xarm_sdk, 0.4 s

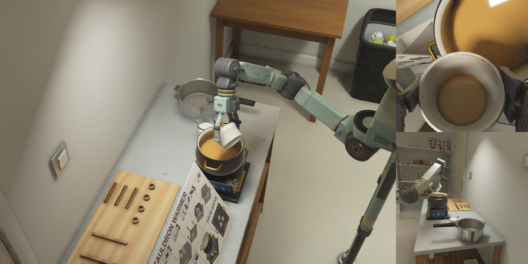R 665 289 274, -24 43 -87, -18 -90 -40, 91. Base. Camera 147 1339 1506, 36 -59 -72, -86 -51 -1
arm.set_servo_cartesian([665.3, 289.4, 274.2, -155.5, 17.3, -3.9])
arm.set_gripper_position(644)
base.move(0.0, 0.0, 0.0)

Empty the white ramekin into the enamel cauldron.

arm.set_servo_cartesian([670.2, 227.8, 276.6, -158.8, 3.4, 1.2])
arm.set_gripper_position(566)
